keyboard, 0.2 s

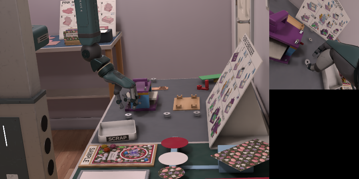R -67 542 1542, 4 100 -2, 89 -5 -45, 21, tips 15 21 124, 15 72 125, 7 44 75. Base. Camera 591, -2 30 95, 100 8 0

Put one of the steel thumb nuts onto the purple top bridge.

> a1 f7 w1 x1
